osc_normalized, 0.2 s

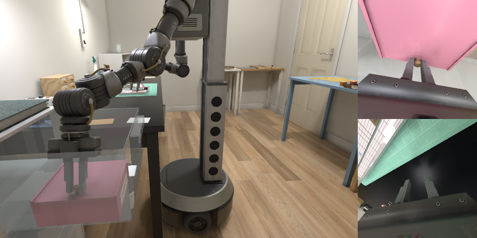R 389 -224 823, 24 0 -97, -94 26 -24, 36. L 393 778 759, 0 36 -93, -100 -2 0, 19. Base. Camera 165 1217 1074, -6 -95 -32, -100 6 -1

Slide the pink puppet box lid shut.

[0.000, 0.000, 0.000, 0.000, 0.000, 0.000, 0.35, 0.003, 0.002, 0.000, -0.004, 0.003, 0.013, 0.19, 0.000, 0.000, 0.000]
